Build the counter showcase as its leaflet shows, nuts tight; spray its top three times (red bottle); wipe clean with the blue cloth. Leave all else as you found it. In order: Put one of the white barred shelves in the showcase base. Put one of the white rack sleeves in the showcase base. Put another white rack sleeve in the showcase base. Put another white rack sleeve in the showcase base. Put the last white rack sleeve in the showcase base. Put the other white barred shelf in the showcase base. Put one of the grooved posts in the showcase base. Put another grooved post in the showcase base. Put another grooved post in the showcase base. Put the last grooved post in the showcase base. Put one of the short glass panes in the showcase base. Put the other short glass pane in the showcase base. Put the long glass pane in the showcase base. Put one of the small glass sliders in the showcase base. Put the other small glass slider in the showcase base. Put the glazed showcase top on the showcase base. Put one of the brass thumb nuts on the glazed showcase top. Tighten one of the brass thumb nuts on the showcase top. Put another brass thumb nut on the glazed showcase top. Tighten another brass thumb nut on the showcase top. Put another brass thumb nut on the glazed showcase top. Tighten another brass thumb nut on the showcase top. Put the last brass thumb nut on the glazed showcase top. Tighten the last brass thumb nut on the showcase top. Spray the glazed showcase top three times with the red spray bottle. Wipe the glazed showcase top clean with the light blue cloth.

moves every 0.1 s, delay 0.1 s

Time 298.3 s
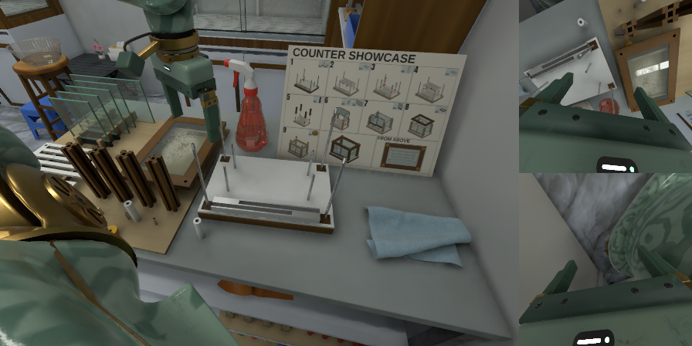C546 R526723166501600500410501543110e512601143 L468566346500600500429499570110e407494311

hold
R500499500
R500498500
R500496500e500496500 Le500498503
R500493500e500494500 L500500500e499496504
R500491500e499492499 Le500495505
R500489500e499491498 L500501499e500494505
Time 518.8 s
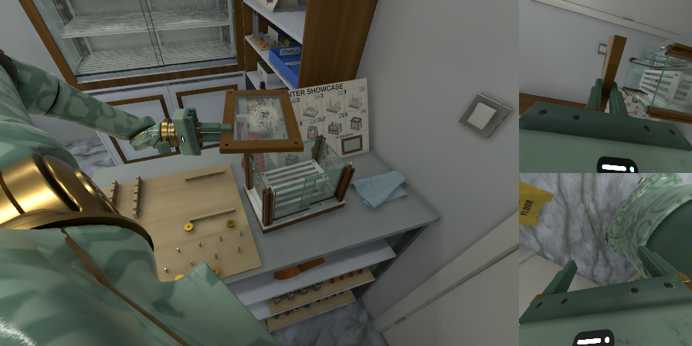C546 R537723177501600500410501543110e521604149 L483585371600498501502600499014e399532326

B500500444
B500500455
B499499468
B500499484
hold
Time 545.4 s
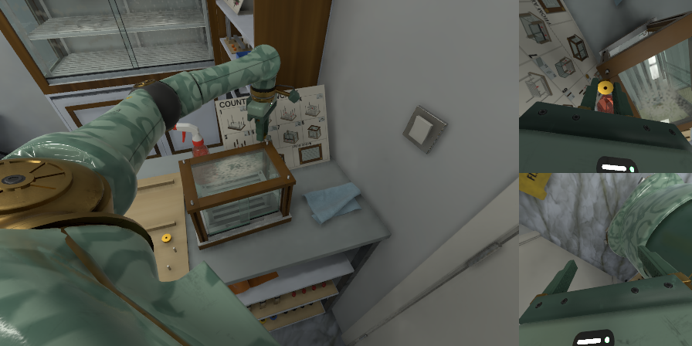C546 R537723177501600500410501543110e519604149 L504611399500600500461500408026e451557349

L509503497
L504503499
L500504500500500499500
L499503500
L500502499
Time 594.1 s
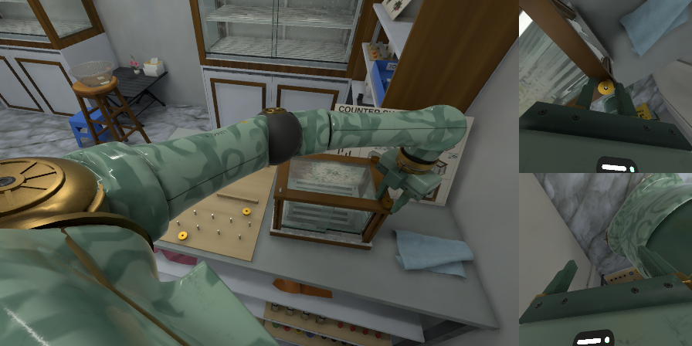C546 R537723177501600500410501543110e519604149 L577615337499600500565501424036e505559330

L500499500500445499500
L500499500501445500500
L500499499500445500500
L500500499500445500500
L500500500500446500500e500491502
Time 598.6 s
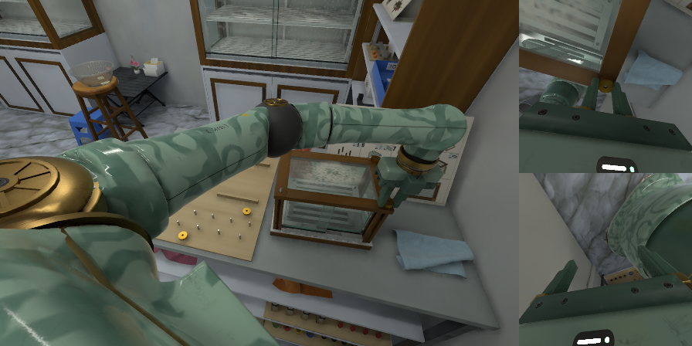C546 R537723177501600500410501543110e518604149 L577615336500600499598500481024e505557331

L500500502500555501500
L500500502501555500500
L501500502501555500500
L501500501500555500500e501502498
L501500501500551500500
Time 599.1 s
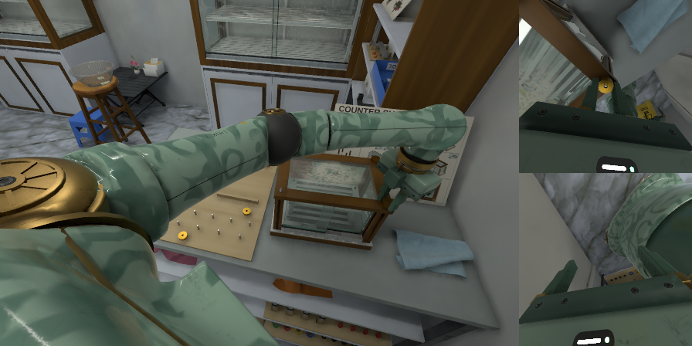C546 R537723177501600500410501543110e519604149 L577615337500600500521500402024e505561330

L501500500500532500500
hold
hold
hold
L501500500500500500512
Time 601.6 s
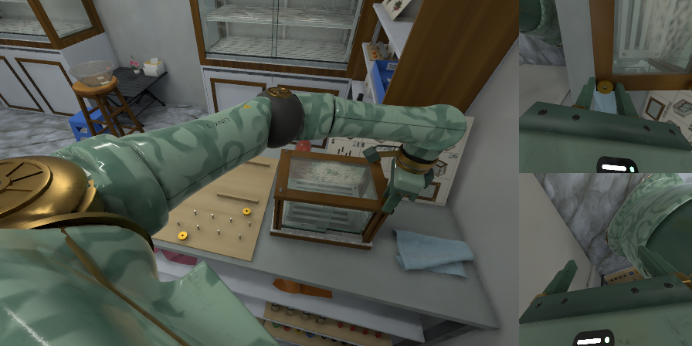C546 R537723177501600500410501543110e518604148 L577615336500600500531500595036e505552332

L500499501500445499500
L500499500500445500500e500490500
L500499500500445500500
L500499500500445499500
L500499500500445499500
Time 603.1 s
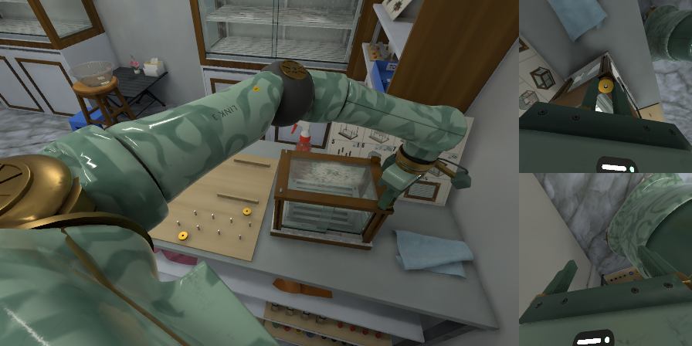C546 R537723177501600500410501543110e519605149 L577616336500600500418500442024e507542331

L501499500500550500500
L501499500500555500500e499505501
L500499500500556500500
L500500500500555500500
L499500500500555501500
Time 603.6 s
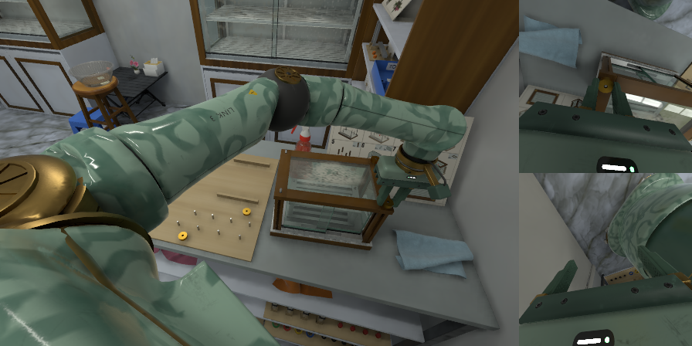C546 R537723177501600500410501543110e518604149 L577615337501600500407501536024e505546332

L499500500500555501500
L499500500500554501500
L498500500500554501500
L498500500500555501500
L498500500500555501500
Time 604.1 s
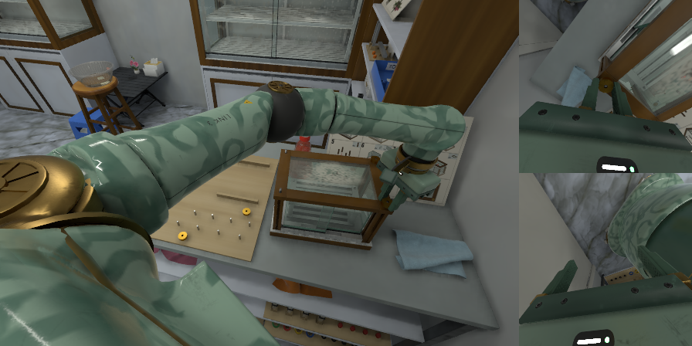C546 R537723177501600500410501543110e518604149 L577615336502600500474501597024e505551333

L498500501500554501500e501503499
L497500501500555501500
L497500502501555502500
L498500502501555501500
L498500502500556501500
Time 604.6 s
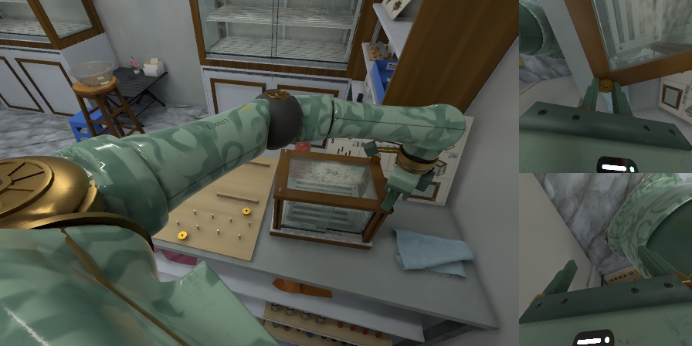C546 R537723177501600500410501543110e518604149 L577615336501600499571500571024e505554332

L499500501500557501500
L500501499500557500500
L500501498500556500500
L499500499500555501500
L499500499500556501500e500503498
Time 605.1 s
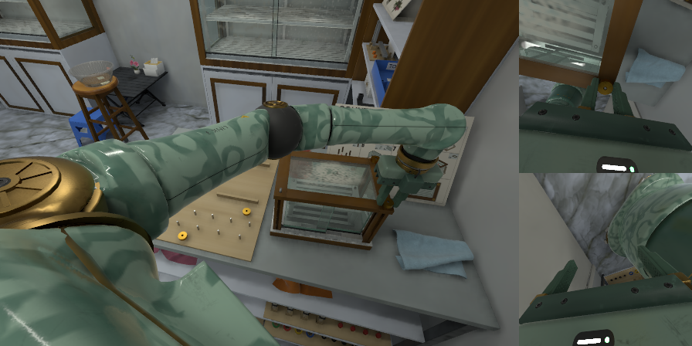C546 R537723177501600500410501543110e518604149 L577615337500600500593500464027e505558330

L499501500500544500500
L499501500500521500500
hold
hold
L499500500500515500500
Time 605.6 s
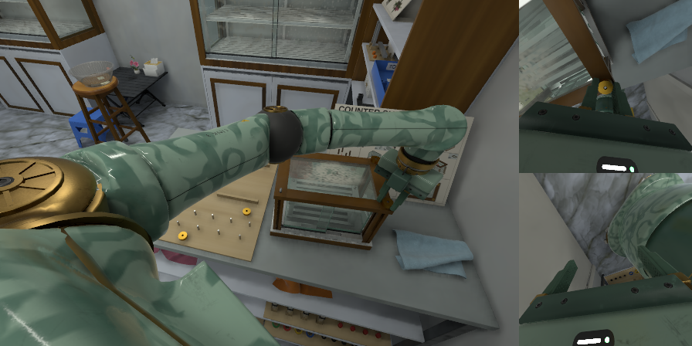C546 R537723178501600500410501543110e519604149 L577615337500600500565500424024e505559330

L499500500500527500500
L499500500500520500500
L499500500500508500500
hold
hold
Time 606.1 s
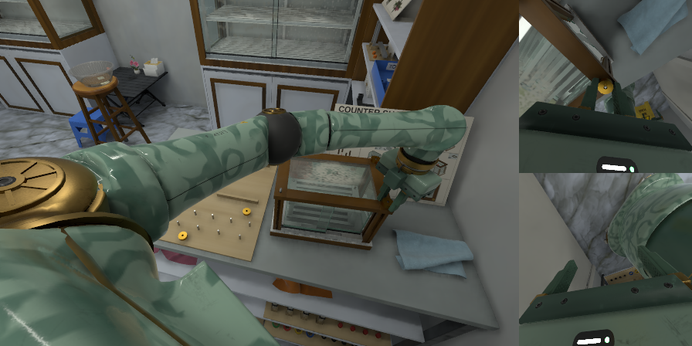C546 R537723177501600500410501543110e518604149 L577615337500600500544500410026e505560330

L499500500500501501517
hold
L500500500
hold
L500491500
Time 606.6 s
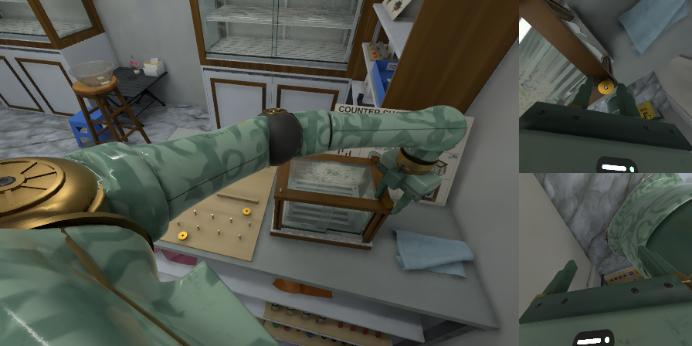C546 R537723177501600500410501543110e519604148 L577615337499600500543500410043e505560330

L499477500
L489472503500491500500
L472480508500476500500
L458491513500466500500
L451499515499461500500e452492528
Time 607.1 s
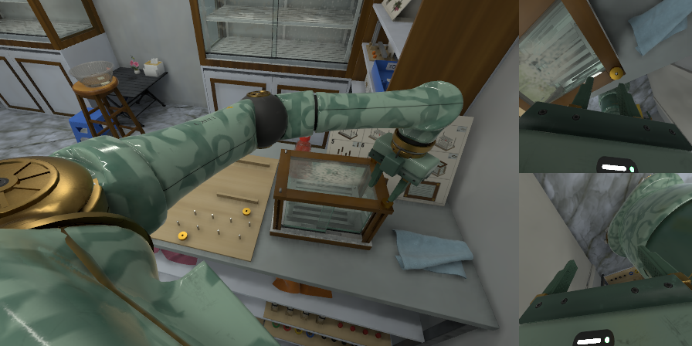C546 R537723178501600500410501543110e518604149 L569606339500600501563501422043e499556336

L450502515499459500500
L450502514500458500500
L450502514499458501500
L450503515499459501500
L450503515499459501500
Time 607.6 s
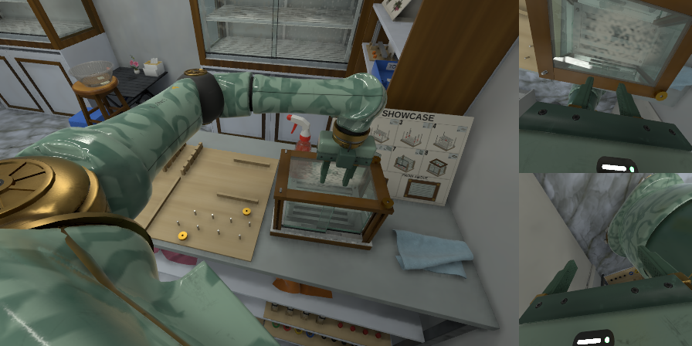C546 R537723177501600500410501543110e519604148 L539606348500600501600500496043e467551349

L450502514500459500500
L451502514500459500500
L450503515499459501500
L450503515499459501500
L451503514500459500500
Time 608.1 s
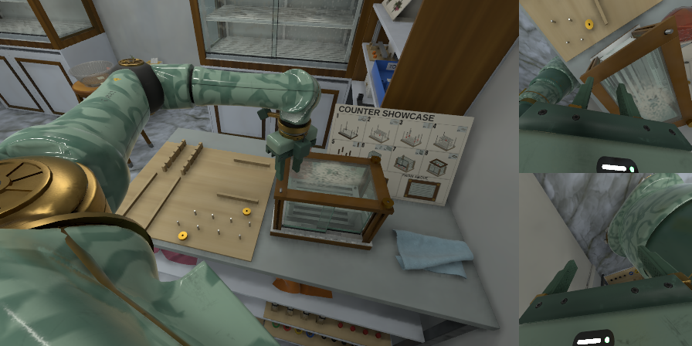C546 R537723177501600500410501543110e519604148 L512608357500600500573499568043e440547349

L452507514500460501500
L453515514499462501500
L462526511500469500500
L475538507500480500500
L487545504500490501500
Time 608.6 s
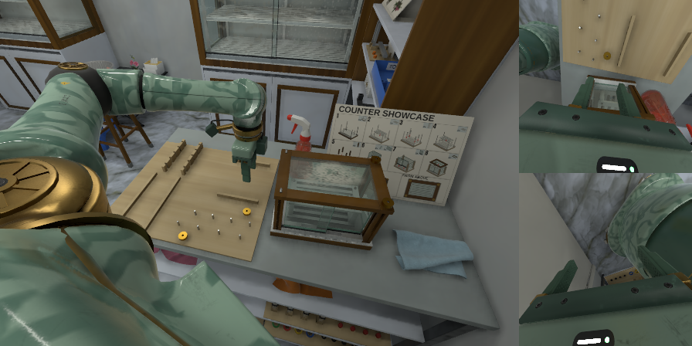C546 R537723177501600500410501543110e519604149 L491620364501600500520500598043e423548343

L496547502
L499548500501500500500
L500548499
L500542500e512514502
L501533500
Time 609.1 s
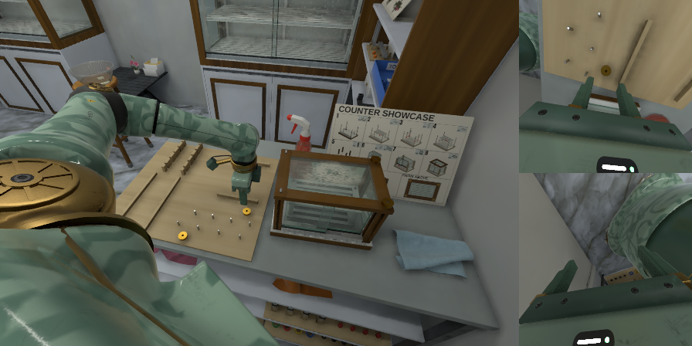C546 R537723177501600500410501543110e519604148 L489644364500600500516500599043e427556344

L501520499
L500508499
hold
hold
hold
L501505501500510500500
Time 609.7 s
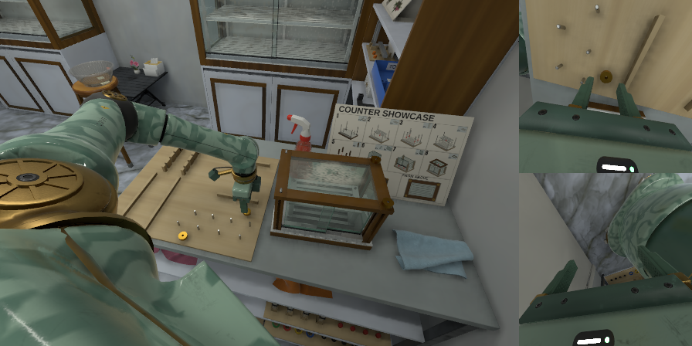C546 R537723177501600500410501543110e519604149 L489651364500600500517500599043e430559344

L501511501500519500500
L501517501500517500500
L500521500500510500500
L500518500500504500500
L500512500500501500474
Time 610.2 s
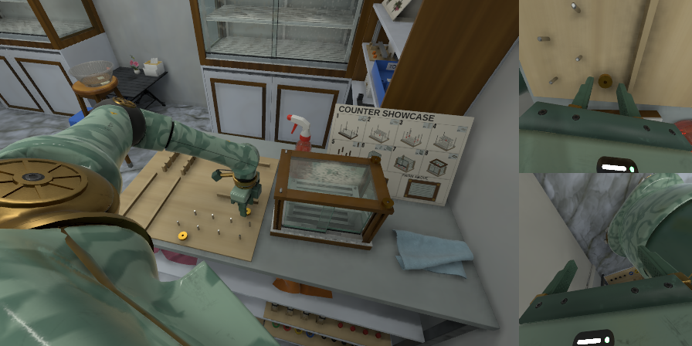C546 R537723177501600500410501543110e519604148 L490658364500600500538500592043e433563344

L500506500
L500502500501500500500
hold
hold
hold
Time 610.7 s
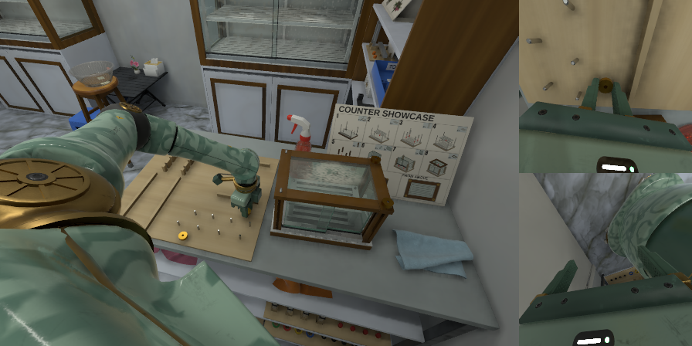C546 R537723177501600500410501543110e519604149 L490661365500600500539500592024e434565344

L500487500
L500471500
L500456499
L500448499499500500500
L501445500499498500500
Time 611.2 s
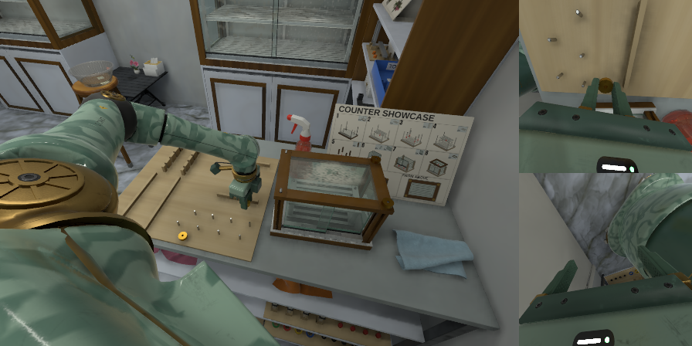C546 R537723177501600500410501543110e519604148 L490647364500600501540499592024e430559344

L502446501499495500500
L505450504499485501500
L508456507499473501500e502484503
L511468510500465500500e508487505
L513480512500461500500
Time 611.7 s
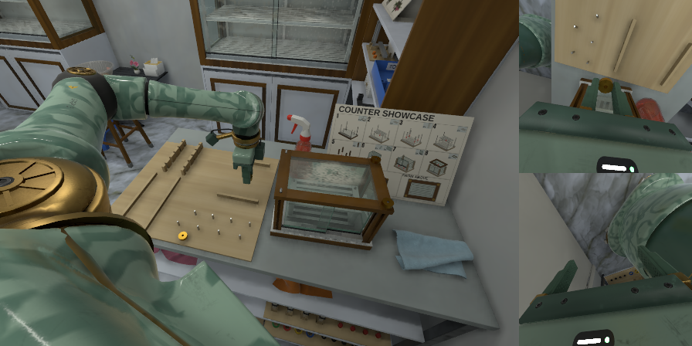C546 R537723177501600500410501543110e519604149 L493619367500600501503499600024e426548345

L513487512500459500500
L512489511500459500500
L511490511500460500500
L512491511500460500500
L512491512501460500500
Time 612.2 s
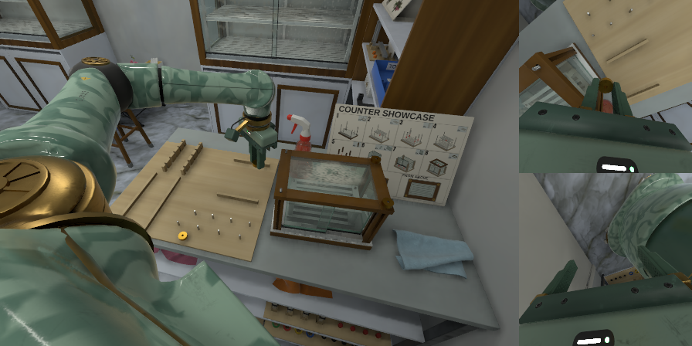C546 R537723177501600500410501543110e519604148 L499614373500600500438500578024e432546347

L512490512501460500500
L512490511501460500500
L511491511501460500500
L511491511500460500500e514491503
L512490511500459500500
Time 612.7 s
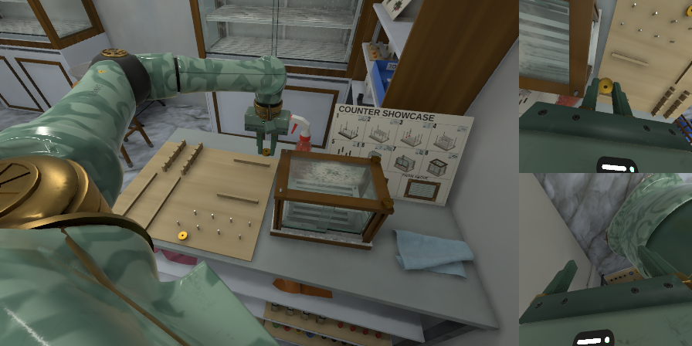C546 R537723177501600500410501543110e519604148 L506609380500600500400500504024e442543349

L512490512501459500500
L512491511501460500500
L512491511501460499500
L512491511501460499500
L511495511501460500500
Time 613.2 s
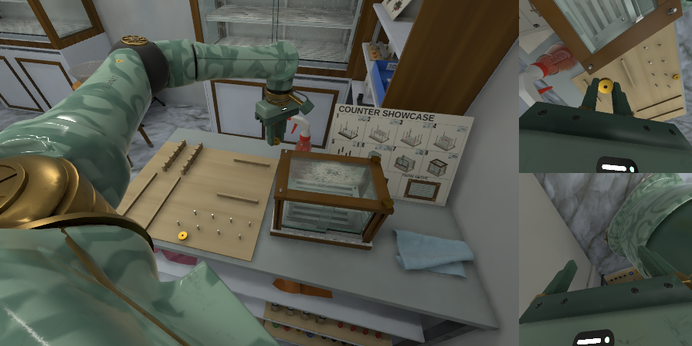C546 R537723177501600500410501543110e519604148 L513604386500600500426500433024e451539350

L510501510500463500500
L507511507501477500500
L502519502501492500500
L500513500
hold
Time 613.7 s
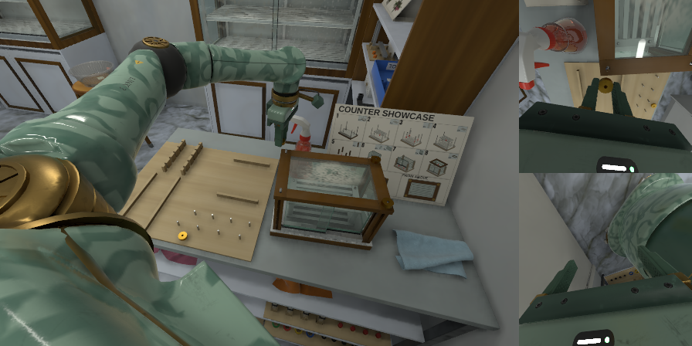C546 R537723177501600500410501543110e519604148 L516609389500600500455500411024e456541351

hold
L505502497500499500500
L509504495
L510504495499499500500
L509504496
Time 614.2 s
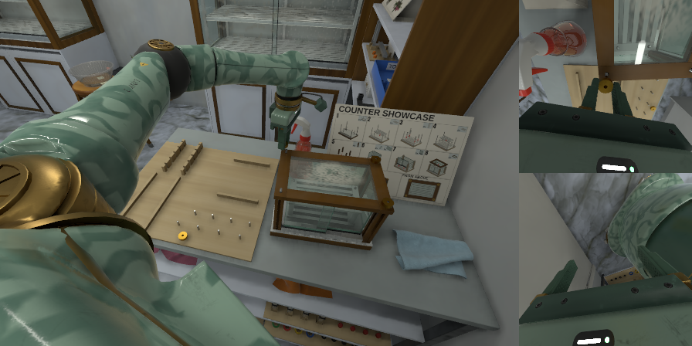C546 R537723177501600500410501543110e519604148 L519611388500600500456500410024e458541351

L505503498
L501503499
L500503500
L500503500
L500503500
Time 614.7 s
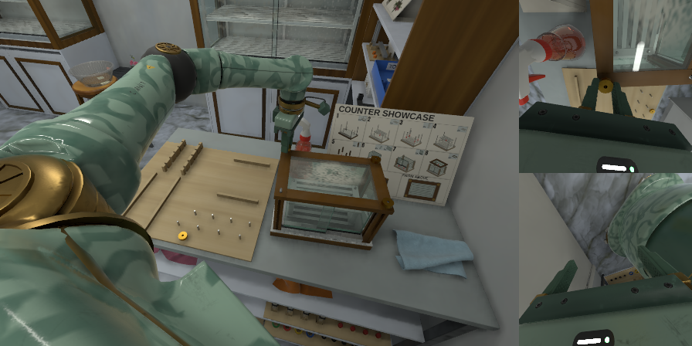C546 R537723177501600500410501543110e519604148 L520613387500600499456499410024e460542350

L500502500
L500501500
hold
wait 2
L499501499
L499503499500504500500
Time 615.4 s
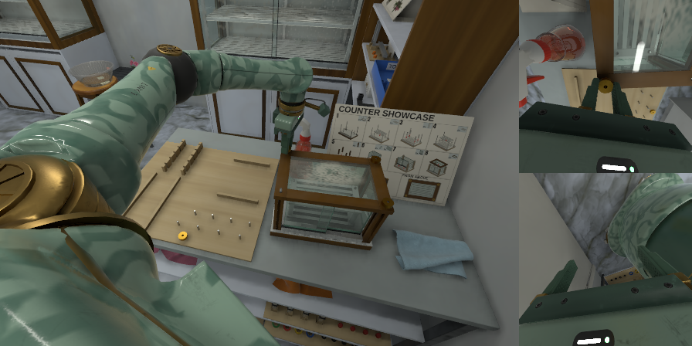C546 R537723177501600500410501543110e519604148 L520614387500600499456499410024e460543350

L500503500500523500500e501502500
L500501500500544500500
L500501499500554500500
L500501499499555500500
L500501499499555500500
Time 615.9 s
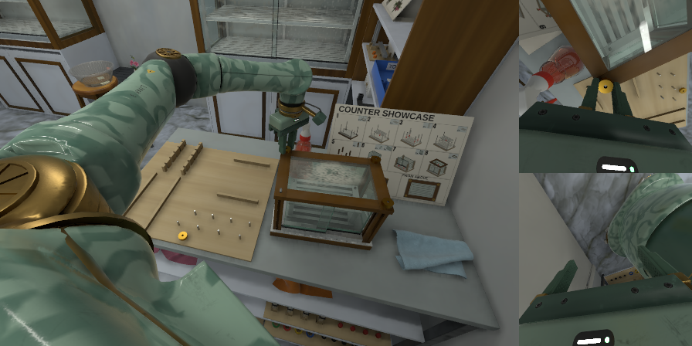C546 R537723177501600500410501543110e518604148 L520614387500600500415500447024e459545350

L500501499499556500500
L500501499499556500500e499504499
L500502499499556500500
L500502499499555500500
L499502499499555500500
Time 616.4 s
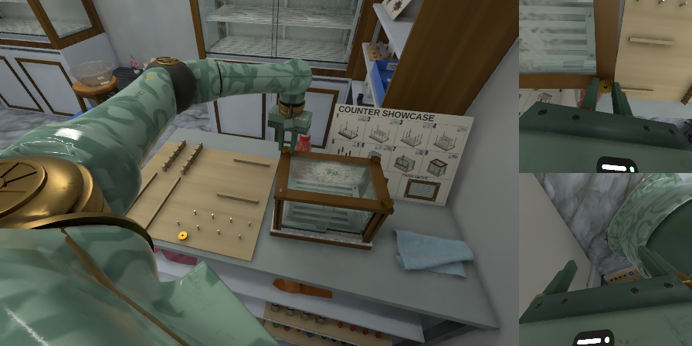C546 R537723177501600500410501543110e519604149 L520614387500600500412500548024e459548350

L499502499499555500500
L499502499499555500500
L499502499499555500500
L499502499499555500500e500505499
L499502499499556500500
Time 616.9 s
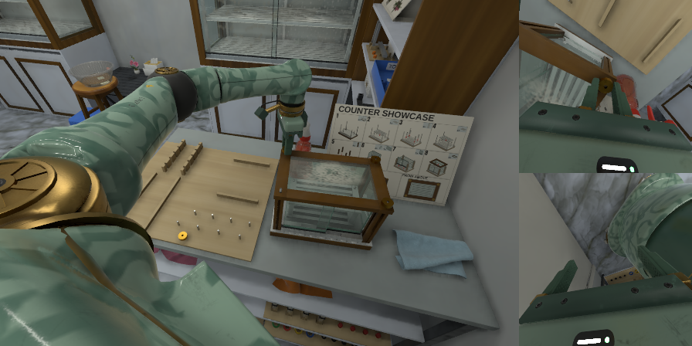C546 R537723177501600500410501543110e518604149 L520614387500600500498500600024e459552350

L499502499499556500500
L499502499499555500500
L499502499499555501500
L499502499500555500500
L500502499499555500500e500503499
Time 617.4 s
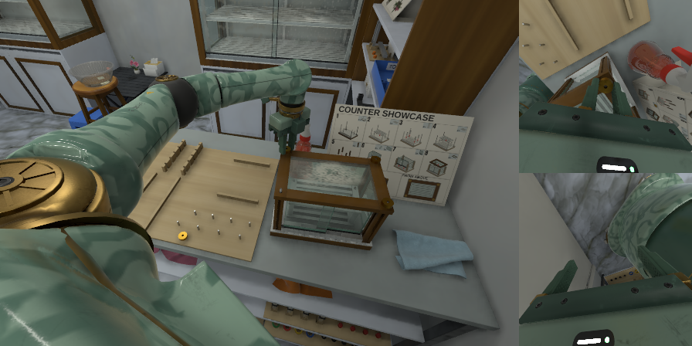C546 R537723177501600500410501543110e519604149 L520614387500600500586500550024e459555349

L500502499499555500500
L500502499500555500500
L500502499500555500500
L500502499499555500500
L500502499499556500500
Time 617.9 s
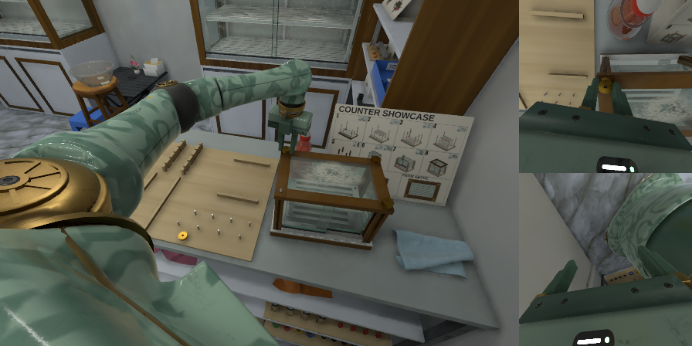C546 R537723177501600500410501543110e519604148 L520614387500600500587500450024e459557349

L500502499499552500500
L501502498499532500500
hold
L501502498
hold
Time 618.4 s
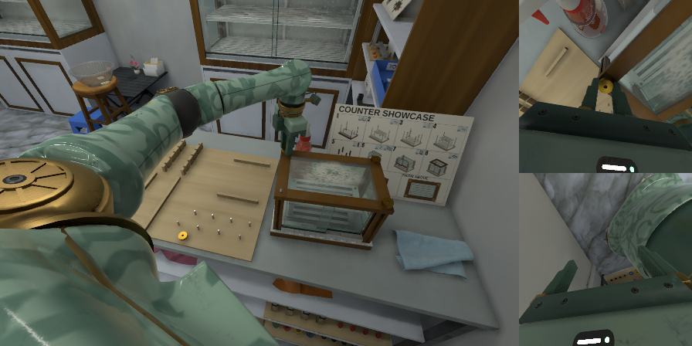C546 R537723177501600500410501543110e519604148 L520614387500600500533500406024e459560348

L501502498499500500512
hold
hold
L500500500
L500500500500496500500
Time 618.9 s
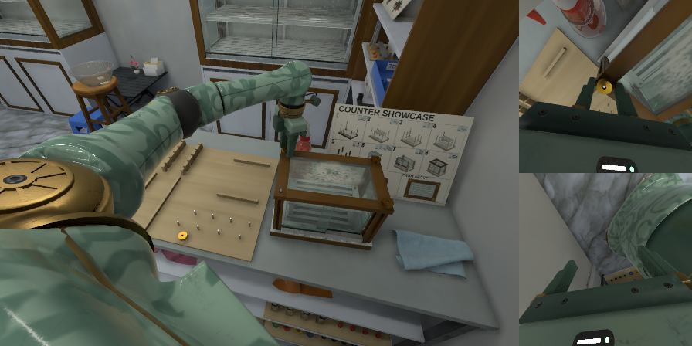C546 R537723177501600500410501543110e518604148 L520615387500600500533500406036e459560348

L500499501500477500500
L500498501500456500500e500492502
L500499501500446500500
L499499500501445501500
L499499500501445501500
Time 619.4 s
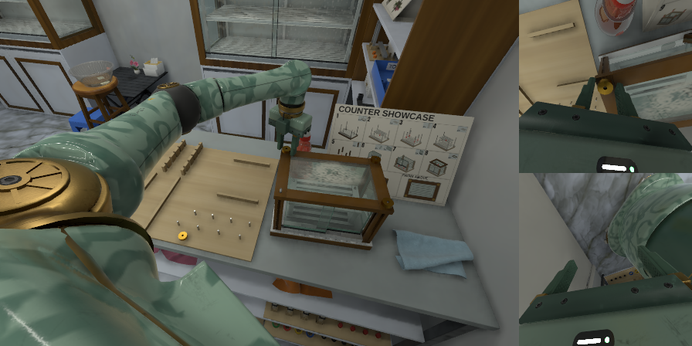C546 R537723177501600500410501543110e519604148 L520615387500600500590500456036e459557349

L500500500500445500500
L500500500500445500500
L500499500501445501500
L500499500501445501500
L500499500500445500500e500492501
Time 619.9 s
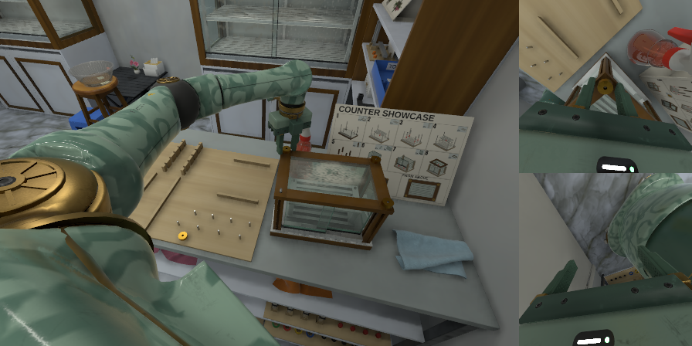C546 R537723177501600500410501543110e519604148 L520615388500600500582500557036e459555349

L499500500500445500500
L499500500500445500500
L500499500500446500500
L500499500500446500500
L500499500501445500500
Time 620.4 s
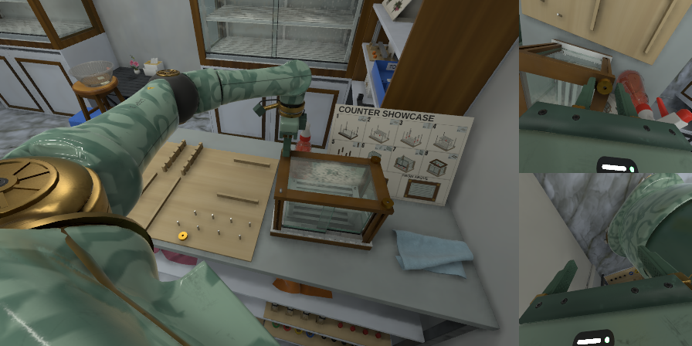C546 R537723177501600500410501543110e519605149 L520615388500600499492501600036e459552350

L500500500501445501500e501492501
L500500499500445500500
L500499500500445500500
L500499500500445500500
L500499500500445500500
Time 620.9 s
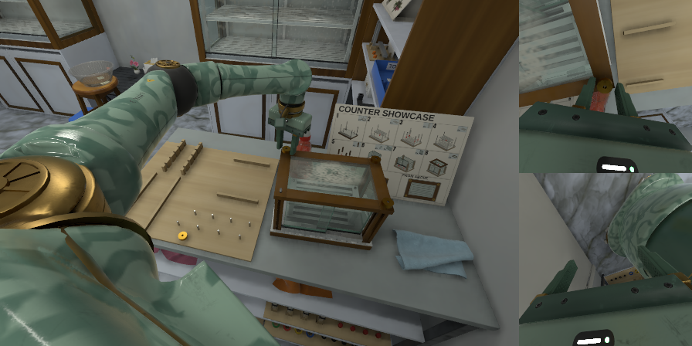C546 R537723177501600500410501543110e518604148 L520615388500600500414500551036e459549350

L500499500500445500500
L500499500500446500500e501490500
L500500500501446500500
L500499500501445500500
L499500499500445500500
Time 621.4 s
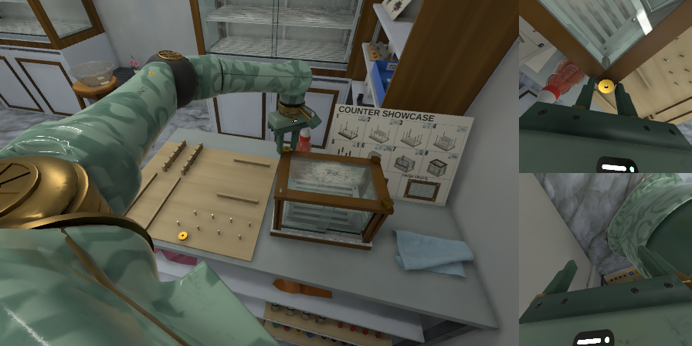C546 R537723177501600500410501543110e519604149 L520615388500600500413500450036e460545350

L500500500500449500480
L500499500500468500500
hold
hold
L501499501501504500500
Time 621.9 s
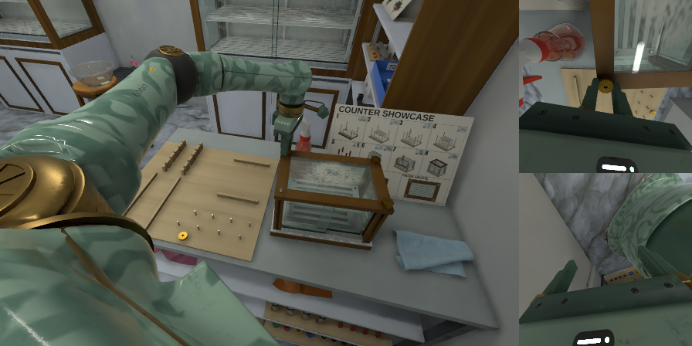C546 R537723177501600500410501543110e519604149 L520615387500600499457499410024e461543350

L501499501500524500500
L501499500500545499500
L501499500500554499500
L501499500499556500500
L500499500499556500500e501504500
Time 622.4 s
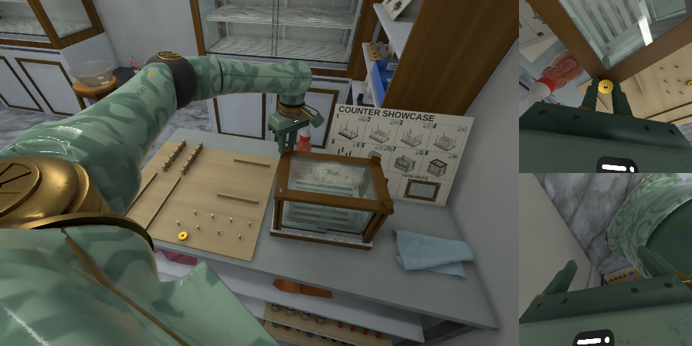C546 R537723177501600500410501543110e519604149 L520615388500600500406500466024e460546350

L500499499499555500500
L500499499499555500500
L500499499499555500500
L499499499499555499500
L499499499499555499500
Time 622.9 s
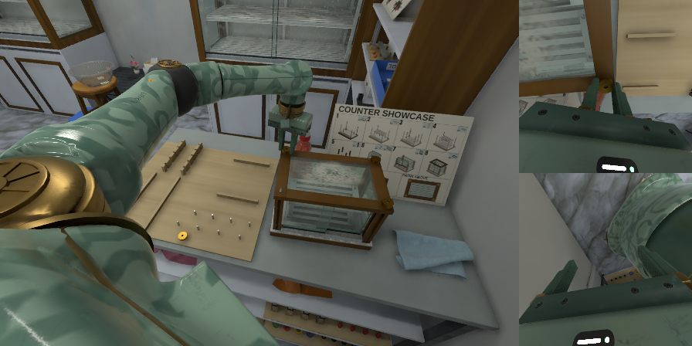C546 R537723177501600500410501543110e518604148 L520615388500600500424500565024e459549350

L499499499500555500500
L499499499499555500500e500504499
L498499500499555500500
L498499500500555500500
L498499500500554500500
